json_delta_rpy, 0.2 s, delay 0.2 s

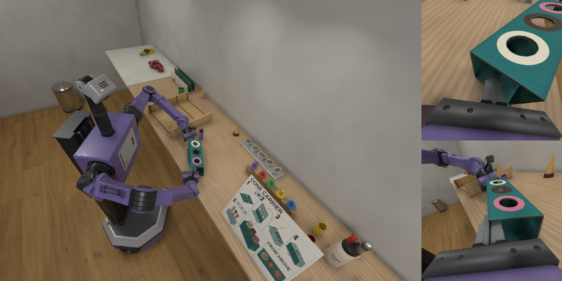R 457 48 76, -16 96 -25, 99 15 -5, 7. L 465 258 21, 51 -55 -66, -74 -68 -1, 0. Base. Camera 565 -686 1065, 0 70 -71, 100 7 7

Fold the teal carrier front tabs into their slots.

{"right": {"grip": 0.00}}
